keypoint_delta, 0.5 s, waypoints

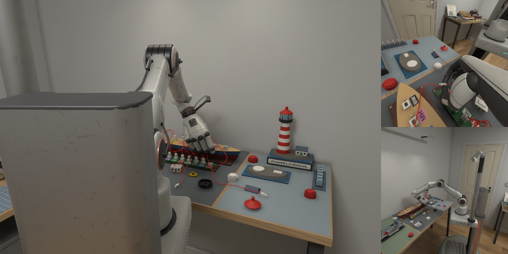R 87 462 1119, 39 92 7, 9 4 -100, 0, tips 24 54 154, 29 78 156, 9 65 88, -14 62 78, -32 60 71. Base. Camera 534, -1 29 96, 100 2 0

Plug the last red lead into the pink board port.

R558486501371516497358515498t505525486i503477485m500500501r500500499l501500500 B500501500
